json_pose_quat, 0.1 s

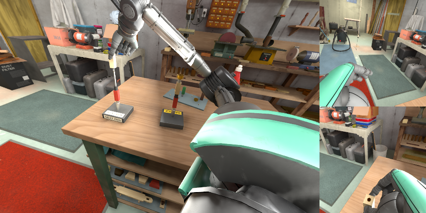R 553 -355 1209, 49 30 -82, 51 -86 -1, 7, tips 15 30 125, 16 61 126, 7 44 66, -10 41 59, -22 41 54. L 448 54 1235, 38 -65 -66, -91 -38 -15, 96, tips 15 12 123, 21 -106 124, 4 -106 125, -13 -107 122, -28 -104 102. Base. Head -52 30. Camera 109 -72 1320, 47 -68 -56, -78 -62 9
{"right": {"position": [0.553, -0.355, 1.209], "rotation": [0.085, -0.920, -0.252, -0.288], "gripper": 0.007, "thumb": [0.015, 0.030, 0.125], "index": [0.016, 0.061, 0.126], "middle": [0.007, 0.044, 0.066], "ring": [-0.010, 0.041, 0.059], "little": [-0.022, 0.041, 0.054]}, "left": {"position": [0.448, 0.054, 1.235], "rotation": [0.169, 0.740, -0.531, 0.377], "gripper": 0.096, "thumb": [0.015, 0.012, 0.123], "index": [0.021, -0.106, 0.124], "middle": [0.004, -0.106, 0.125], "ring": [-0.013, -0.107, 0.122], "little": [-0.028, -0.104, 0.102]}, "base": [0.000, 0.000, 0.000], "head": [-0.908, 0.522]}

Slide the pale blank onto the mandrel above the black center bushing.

{"right": {"position": [0.551, -0.355, 1.207], "rotation": [0.100, -0.918, -0.253, -0.286], "gripper": 0.000, "thumb": [0.016, 0.038, 0.123], "index": [0.017, 0.053, 0.124], "ring": [-0.011, 0.041, 0.059], "little": [-0.021, 0.040, 0.054]}, "head": [-0.907, 0.522]}
